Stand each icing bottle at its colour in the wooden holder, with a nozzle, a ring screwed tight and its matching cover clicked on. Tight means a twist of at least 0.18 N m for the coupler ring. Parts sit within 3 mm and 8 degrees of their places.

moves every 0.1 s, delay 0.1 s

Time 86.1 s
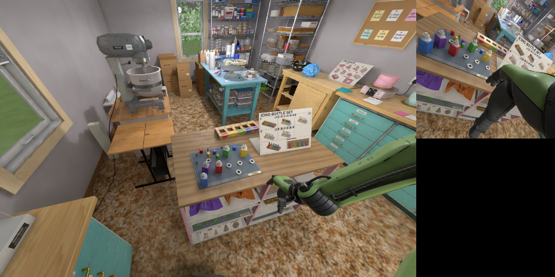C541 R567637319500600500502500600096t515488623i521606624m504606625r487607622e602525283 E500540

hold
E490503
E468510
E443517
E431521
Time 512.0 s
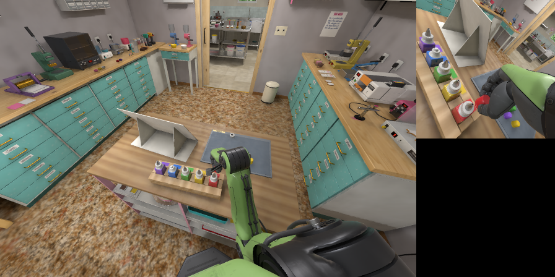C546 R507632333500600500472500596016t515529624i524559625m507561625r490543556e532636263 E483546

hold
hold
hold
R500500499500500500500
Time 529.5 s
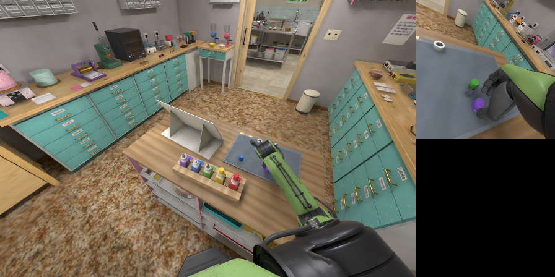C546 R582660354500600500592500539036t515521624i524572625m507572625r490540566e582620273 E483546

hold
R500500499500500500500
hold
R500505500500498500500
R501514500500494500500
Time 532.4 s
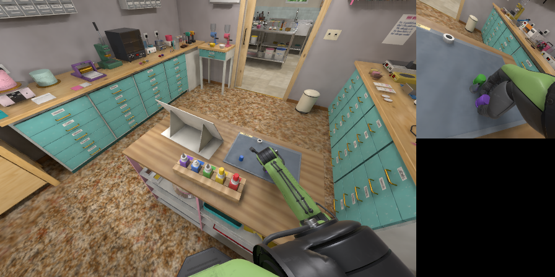C546 R583668354500600500587500550018t515529624i524562626m506562625r490540565e582621269 E483546

Rt502520493i499489496m499491496r500500497
Rt502519494i498488496m499490496r500500497
hold
Rr500500497
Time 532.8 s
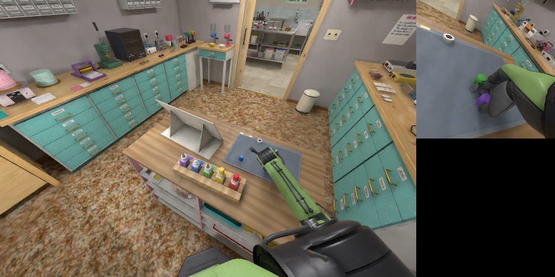C546 R583668354500600500587500550016t515531624i524562625m505562625r490540561e582621269 E483546

R500494500500503500500
R500483500500508500500t501519494r500501497
R495473499500509500500
R487466498
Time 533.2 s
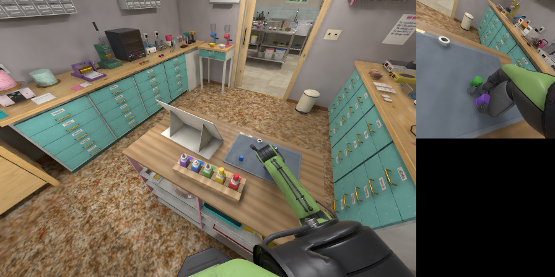C546 R583663354500600500590500544016t515531624i524562625m505562625r490541558e582620271 E483546

R477468497500495500500r500501499
R467475497500483500500
R460481495500475500500
R456482495499473500500t500519494r499501499
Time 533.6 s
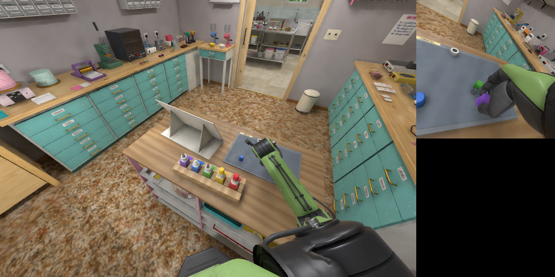C546 R572651353500600500583500556016t515531624i524561625m505562625r490542557e581620273 E483546

R454482495499473500500
R452482495500473500500
R451481495500474501500
R450481495500475501500
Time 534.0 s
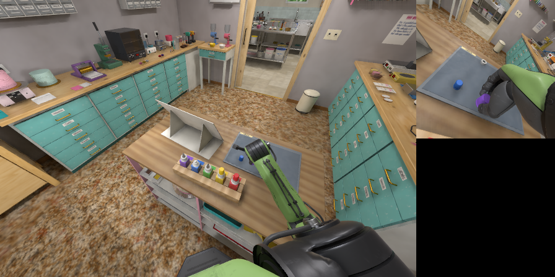C546 R553643351501600500555500584016t515531624i524561625m505562625r489543556e574625271 E483546

R450481495500475501500
R450481494500475500500
R452482494500476500500
R456484495500478500500
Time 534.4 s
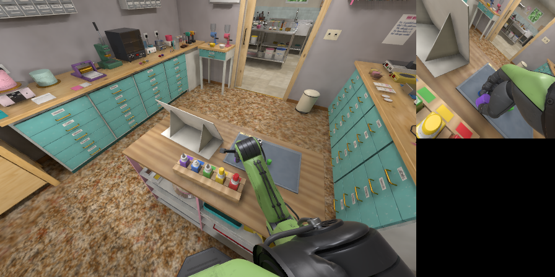C546 R533635349500600500521499598016t515531624i524561625m505562625r489543556e559630273 E483546

R462489496500481500500
R468494497500485501500
R478498497499490501500
hold
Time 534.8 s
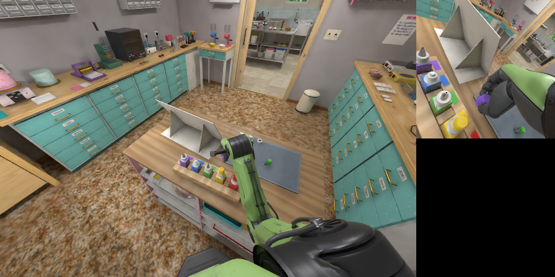C546 R518631348500600501496499600016t515531624i524561625m505562625r489543556e544632275 E483546

R498500499500499500500
R500500500
hold
B500500505
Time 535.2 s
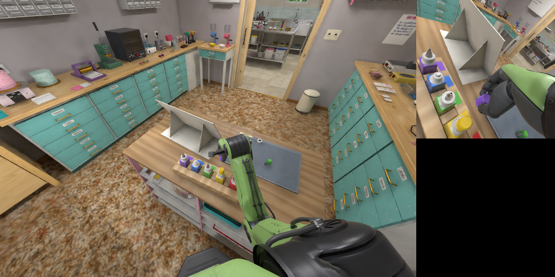C546 R517631347500600500494500600016t515531624i524561625m505562625r489543556e541633275 E483546

B500500519
R499500500 B500500538
R498500500500500500500 B500500552
B500500557
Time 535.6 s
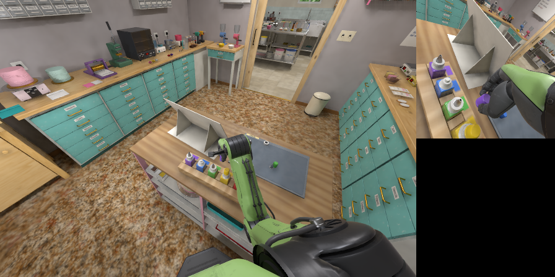C546 R516631347500600500494500600016t515531624i524561625m505562625r489543556e542633274 E483546

B500500551
B500500537
R501500500 B500500518
hold
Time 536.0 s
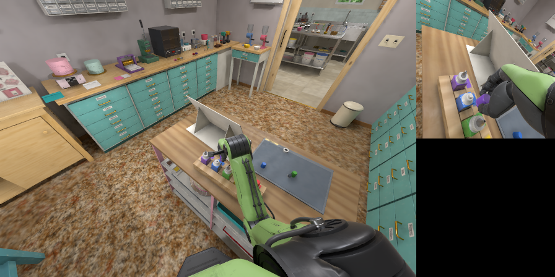C546 R516631347500600500494500600016t515531624i524561625m505562625r489543556e542633274 E483546

R501500500
hold
hold
hold
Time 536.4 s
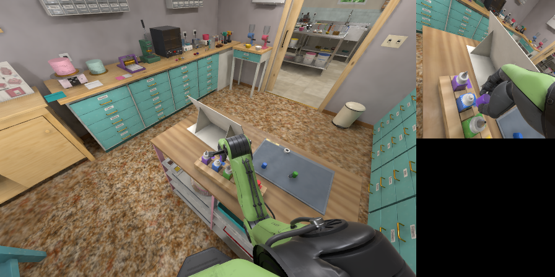C546 R516631347500600500494500600016t515531624i524561625m505562625r489543556e541633275 E483546

R491499508500497500500
R481498517500493500500t500519494i498490497
R473498524500490500500
R470500526500489500500
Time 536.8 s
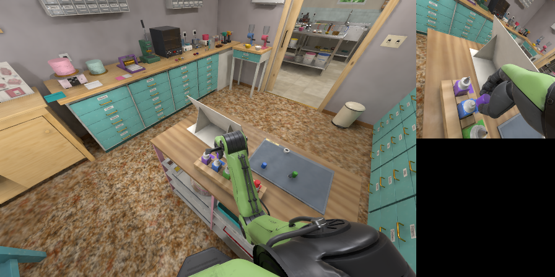C546 R511630352500600500487500599016t514531624i524561625m505562625r489543556e537632278 E483546

R471502525500490500500
R475504522500492500500
R480505518501494500500
R485504513501496500500
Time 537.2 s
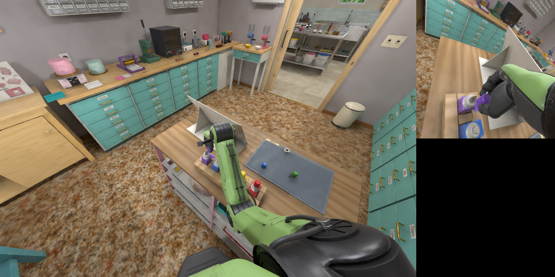C546 R500632363500600499474501596016t514531624i524561625m505562625r489543556e527628285 E483546

R491503507500498500500
hold
R499500500501500500500
hold
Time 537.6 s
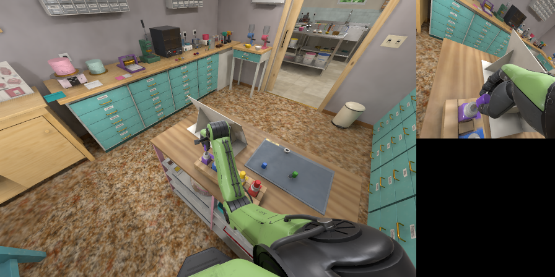C546 R497633365500600500471500596016t514531624i524561625m505562625r489543556e525626287 E483546

hold
R500506499500500500500
R499512498
R500514498
